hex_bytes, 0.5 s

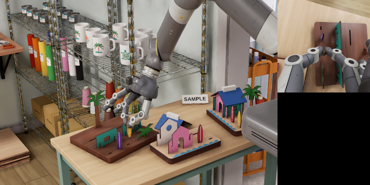R -61 720 1491, -44 86 -25, -64 -11 76, 0, tips 0 -11 175, 30 108 169, 0 9 177, -30 108 169. Camera 837, -1 38 93, 100 4 0

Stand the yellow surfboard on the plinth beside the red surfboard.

7526172D07AC7F0899FFF8008008008007868388008008008007AD831
